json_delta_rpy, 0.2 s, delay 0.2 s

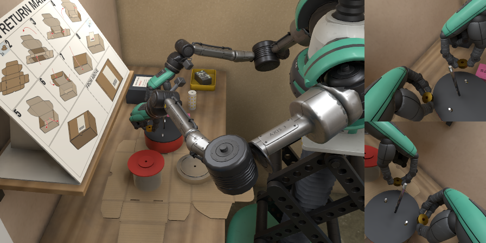R 531 -79 107, -9 18 -98, 87 49 1, 17, tips 15 30 124, 24 61 125, 6 62 125, -10 42 56, -22 42 51. L 535 40 106, -5 -20 -98, -94 35 -2, 17, tips 15 -31 124, 24 -62 125, 7 -64 125, -10 -42 56, -22 -42 51. Base. Camera 238 883 839, 17 -76 -62, -98 -22 0

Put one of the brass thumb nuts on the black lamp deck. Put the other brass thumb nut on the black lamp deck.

{"right": {"position": {"x": -1.1, "y": 1.6, "z": -3.2}, "grip": 0.02}, "left": {"position": {"x": -8.6, "y": -2.6, "z": -8.2}, "grip": 0.03}}
